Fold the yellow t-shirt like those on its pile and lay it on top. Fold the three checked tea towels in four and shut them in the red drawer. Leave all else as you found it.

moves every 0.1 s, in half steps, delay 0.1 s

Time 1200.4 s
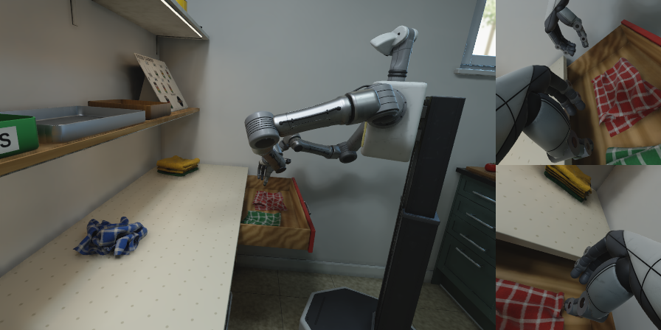C515 R536610642494600500410495542031t515527635i524574635m506574636r489575631e648579641 L527611583492599514507515401044t514480634i525420636m507419635r488419632e512532472

hold
R501490493500498500500i500501500 L493490490499496498500t500499501i500501500m500501501
R499480489502496499500t499496500i500504500m500504500r500504500 L482480480498488496500t500496500i500503499m499500500e493474490
R497472484501494497500t499495500i500505500m500506500r500505500 L471470469497480497500t501492499i500505499m500502500e493468479
R495466480499494498500 L463464462497476497500t500499500i500499500m500501500e494468472
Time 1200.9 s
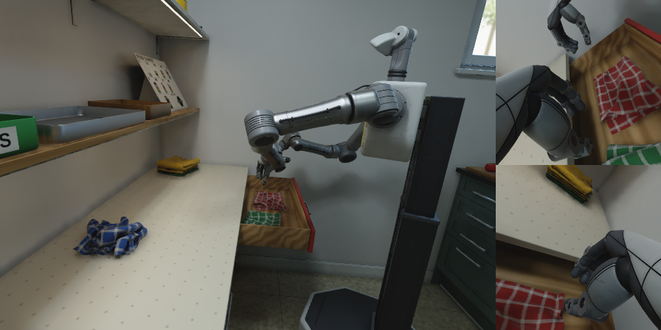C515 R536608641495600500409495541033t515526635i524576635m506575636r489576631e648578642 L525609581492599513512514402042t514478634i525421635m507419635r488419632e511529471

R496460477499492498500 L457460458496472495500t500502500
R496456477501490497500 L453458455495470494500
R495456478501490497500 L452454454495470494500
R495456478499492498500 L452454454496470495500t500501500
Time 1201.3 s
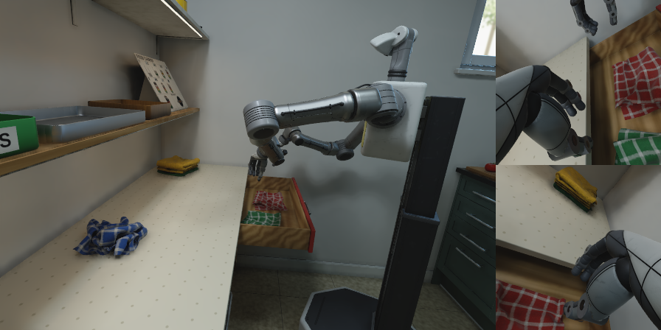C515 R535600636496600500407496535041t514522635i524579635m506580636r489580631e644575644 L515601572494599509532510406041t514477634i525420635m507420635r488419632e510521463

R496458477499492498500 L454456453496468495500e498452472
R496456476501490497500 L454456453496468495500e499450474
R496456476501490497500 L452456454494470496500r500501500e501454478
R494458476498490496500 L453456455494470496500
